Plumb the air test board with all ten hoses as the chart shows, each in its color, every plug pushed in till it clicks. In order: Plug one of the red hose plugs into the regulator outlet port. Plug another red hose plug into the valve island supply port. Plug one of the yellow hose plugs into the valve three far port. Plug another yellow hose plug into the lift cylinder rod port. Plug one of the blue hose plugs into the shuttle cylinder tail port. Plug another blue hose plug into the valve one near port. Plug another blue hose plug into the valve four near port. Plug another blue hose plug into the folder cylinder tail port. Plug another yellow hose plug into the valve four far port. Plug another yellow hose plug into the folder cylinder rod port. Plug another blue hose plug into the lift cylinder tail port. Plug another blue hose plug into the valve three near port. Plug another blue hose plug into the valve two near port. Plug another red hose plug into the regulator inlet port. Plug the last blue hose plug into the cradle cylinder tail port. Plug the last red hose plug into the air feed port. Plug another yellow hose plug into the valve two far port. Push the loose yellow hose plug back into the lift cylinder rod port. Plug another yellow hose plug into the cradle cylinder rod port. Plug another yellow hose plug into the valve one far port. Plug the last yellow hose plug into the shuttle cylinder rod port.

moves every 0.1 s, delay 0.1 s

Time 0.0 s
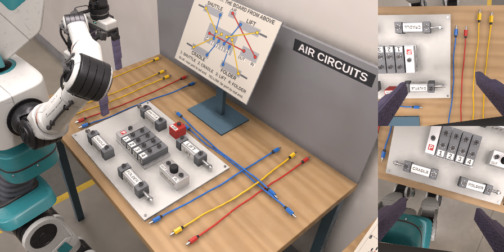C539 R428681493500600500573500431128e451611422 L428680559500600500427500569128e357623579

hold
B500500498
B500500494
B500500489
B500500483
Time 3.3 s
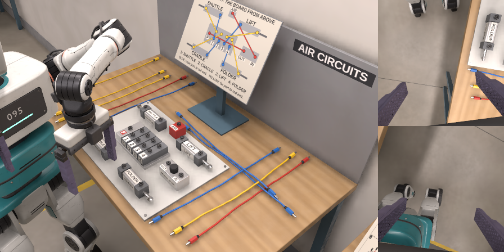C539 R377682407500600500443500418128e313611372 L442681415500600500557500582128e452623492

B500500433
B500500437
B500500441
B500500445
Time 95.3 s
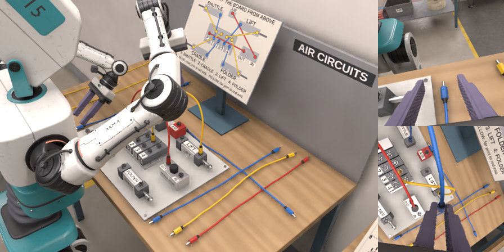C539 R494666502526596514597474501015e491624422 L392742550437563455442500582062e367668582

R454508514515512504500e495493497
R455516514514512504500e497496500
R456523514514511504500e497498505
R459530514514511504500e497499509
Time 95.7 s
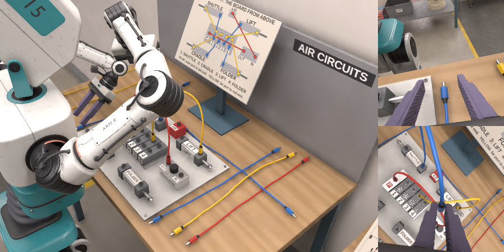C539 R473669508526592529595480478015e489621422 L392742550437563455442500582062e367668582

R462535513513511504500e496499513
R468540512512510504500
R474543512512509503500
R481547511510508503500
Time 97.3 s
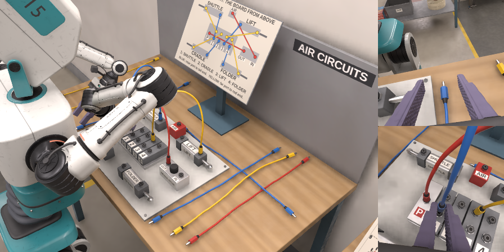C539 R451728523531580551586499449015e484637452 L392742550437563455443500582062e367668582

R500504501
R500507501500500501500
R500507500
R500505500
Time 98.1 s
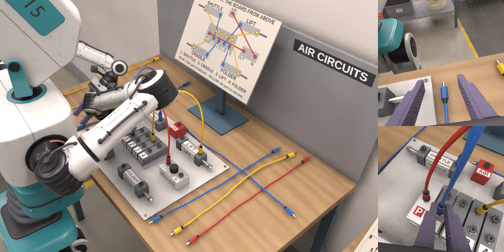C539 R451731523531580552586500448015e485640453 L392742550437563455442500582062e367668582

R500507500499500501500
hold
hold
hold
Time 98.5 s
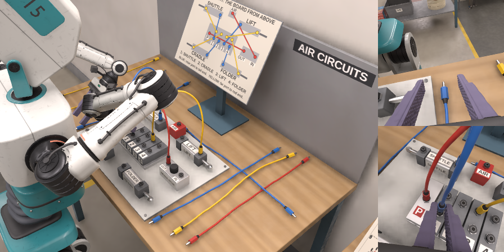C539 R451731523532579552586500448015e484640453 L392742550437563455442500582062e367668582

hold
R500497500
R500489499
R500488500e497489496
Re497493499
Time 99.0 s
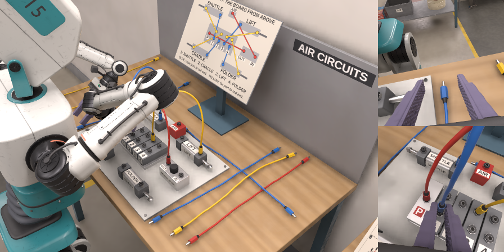C539 R451729523531580551586500448015e485639452 L392742550437563455442500582062e367668582

R500499500500500499500
hold
hold
hold
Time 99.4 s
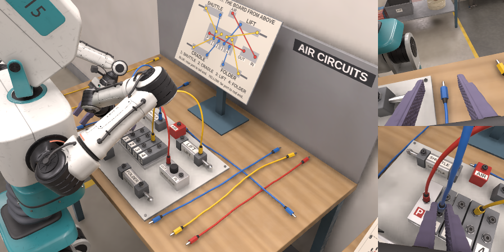C539 R451728523531580551586500448015e484637452 L392742550437563455442500582062e367668582

hold
R500504501
R500508501500500501500
R500508501
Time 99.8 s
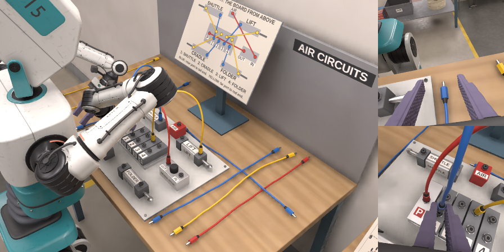C539 R451729523531580551586500448015e484637452 L392742550437563455442500582062e367668582

R500506501
R500507500
R500508500
hold
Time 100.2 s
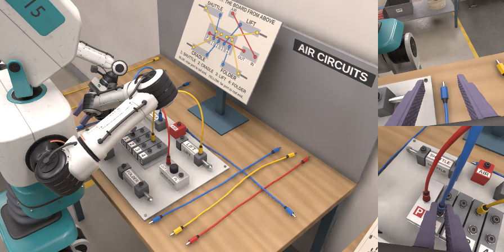C539 R451731524531580552586500448015e484639453 L392742550437563455442500582062e367668582

R500508500
R500508500498499501500
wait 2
R500497499498500501500
R500489498
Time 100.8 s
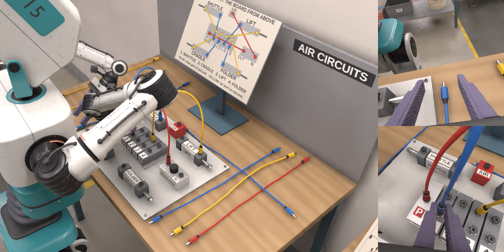C539 R451731524531579552586500449015e484640453 L392742550437563455442500582062e367668582

R500488500500500500500
hold
R500499500
hold
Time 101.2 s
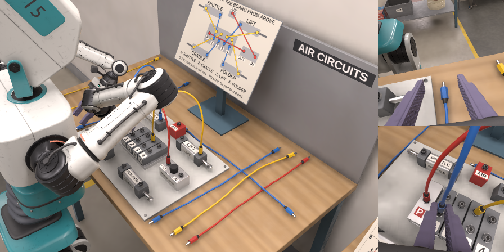C539 R451728523531580551586500449015e485638452 L392742550437563455442500582062e367668582

hold
R500503500
R499507500
R499507500
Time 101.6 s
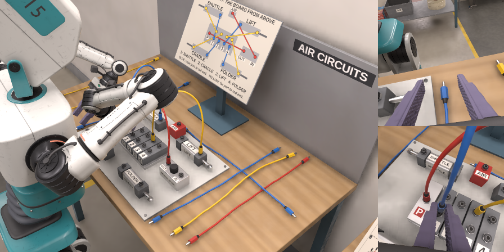C539 R451729523531580551586500449015e485638452 L392742550437563455442500582062e367668582

R500506500
R501507500
R500508500e496503505
R500506500499500500500
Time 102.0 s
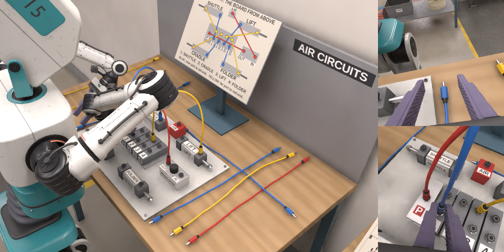C539 R451732523530580551586500449015e485640453 L392742550437563455442500582062e367668582

hold
hold
hold
R500508500
R501513500498500501500
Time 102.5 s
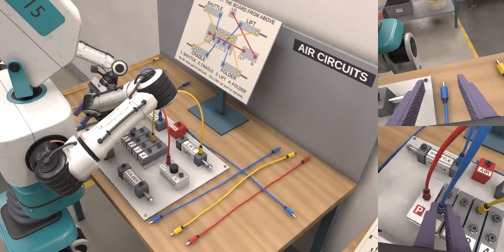C539 R450732523531580551586500449015e484640454 L392742550437563455442500582062e367668582

R501514501
R501515500497500502500
R500516500496500502500
R500514499
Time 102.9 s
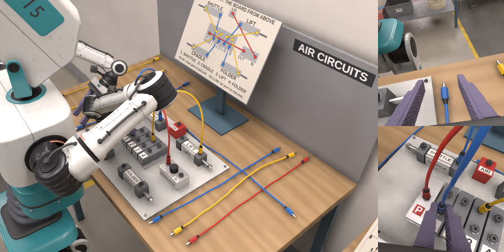C539 R451734523531580551586500448015e484641455 L392742550437563455443500582062e367668582

R500510499497500502500
R500507499498500501500
R499504499499500501500
R499501499500500501500
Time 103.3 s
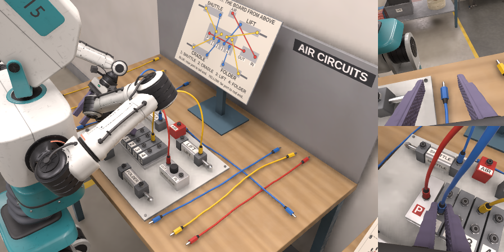C539 R451734524531580551586499448014e484642455 L392742550437563455442500582062e367668582

hold
hold
R500500500499500500500
R501500500500500500510
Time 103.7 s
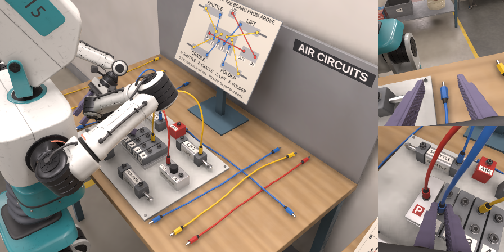C539 R451734523531580551585500448014e484642455 L392742550437563455442500582062e367668582

R501499500500500500507
hold
hold
hold
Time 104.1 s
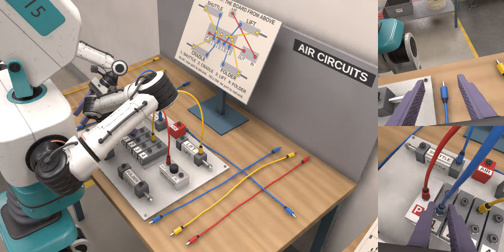C539 R451734523531580551585500448024e484642455 L392742550437563455442500582062e367668582

R499500500499500500500
R498499500498500501479
R499499500
hold
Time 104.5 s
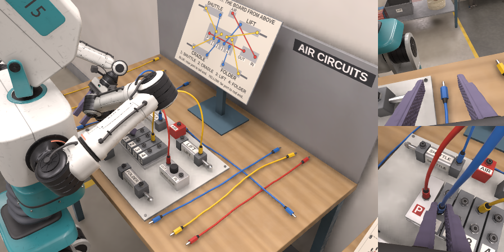C539 R451734523531581549585499448015e484641455 L392742550437563455442500582062e367668582

hold
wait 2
R499504499
R499509499
R500514500499500501500e499505504
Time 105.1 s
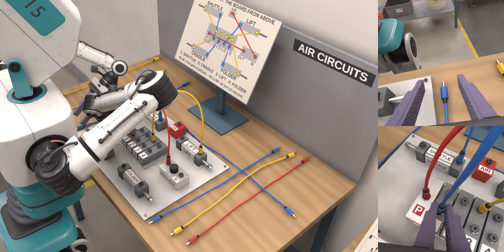C539 R451734523531581550585499448015e484641455 L392742550437563455442500582062e367668582

R500517500497500502500
R500516500
R500512499
R500508499
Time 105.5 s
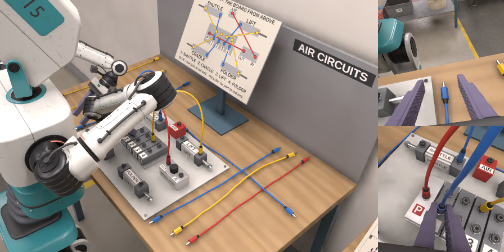C539 R451736524532580550585499448015e484642456 L392742550437563455442500582062e367668582

R499504498498499501500
R499501498499499500500
R499499498500500500500
R499498498
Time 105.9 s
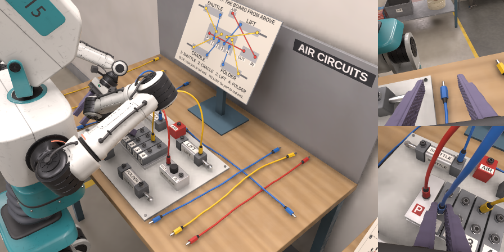C539 R451736524531581551586499448015e484642455 L392742550437563455442500582062e367668582

R499498498500500500500
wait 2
R499498498500500500510
R499498498500500500509
hold
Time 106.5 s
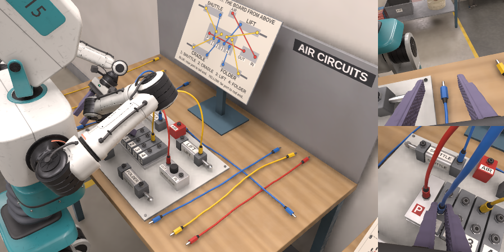C539 R451736524531580551586500448015e484642455 L392742550437563455442500582062e367668582

hold
hold
hold
R498494497
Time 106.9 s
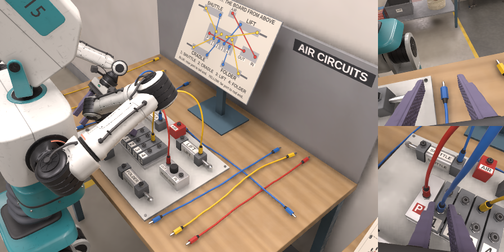C539 R450735523531580551586500448024e484642455 L392742550437563455442500582062e367668582

R494482490
R493474478498501502504
R497473466494502505500e509476471
R502480457490503508500e515480462
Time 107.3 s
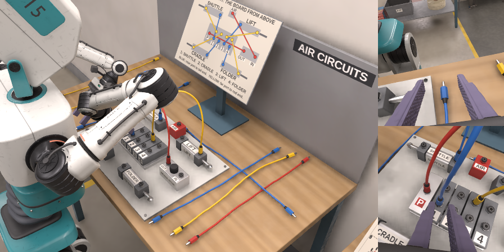C539 R448727516530582549585500447024e485637451 L392742550437563455442501582062e367668582

R506490452487503511500e520490456
R510497451486504512500
R512500452486505512500
R512502454485504513500
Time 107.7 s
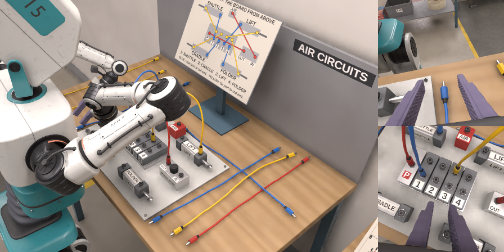C539 R452722495518593532582504443028e493632432 L392742550437563455442501582062e367668582

R513505457485504513500
R515507459485505512500
R516507461485505512500
R515508463486504512500e507515469
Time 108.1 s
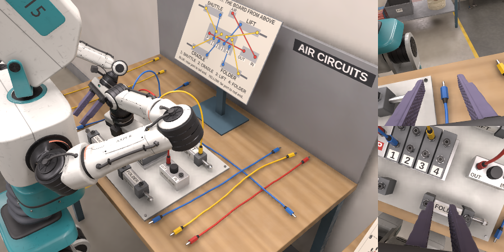C539 R457724477501599511577506436028e500638413 L392742550437563455442500582062e367668582

R516509465486504512500e505514473
R517509467486504512500
R517510468486504512500
R517510468485504511500
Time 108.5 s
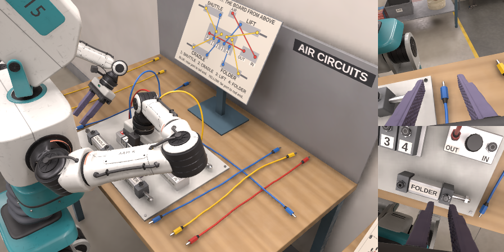C539 R465728462481598491572507430028e503645400 L392742550437563455442500582062e367668582

R517509470485504511500
R517509471486504511535
R517508471486504511500
R516508471486504512500e501509498
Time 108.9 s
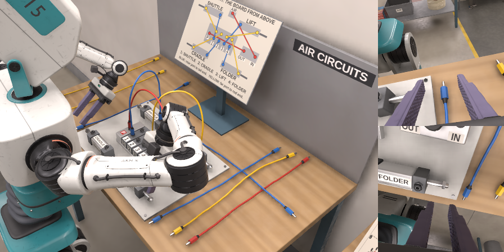C539 R472732448463589472566504425028e504652395 L392742550437563455442500582062e367668582

R516508471486504512500
R513514477489503509500
R507524487493502505500
R503523494
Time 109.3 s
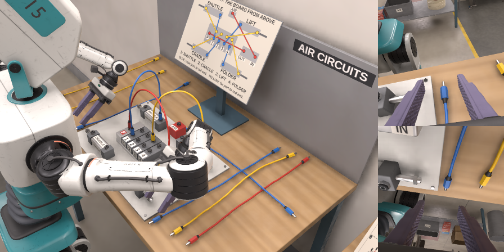C539 R478737437448575460561501421063e504658394 L392742550437563455442500582062e367668582

R501512498
hold
hold
R501500500500500500500
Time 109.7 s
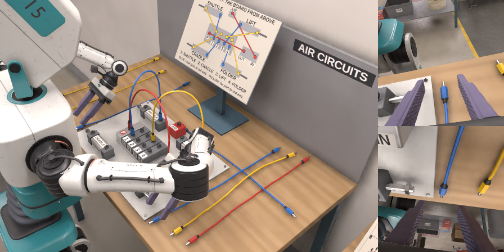C539 R478742436447574459561500421063e505661396 L392742550437563455442500582062e367668582

hold
hold
R501508500501501499460
R503515499502502498500
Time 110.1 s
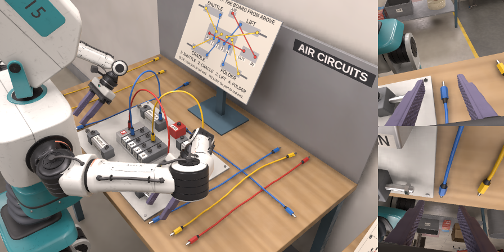C539 R479743436447575459561500421063e505661396 L392742550437563455442500582062e367668582

R502517498501502498500
R501516499
R501509499501500499500
R502504499
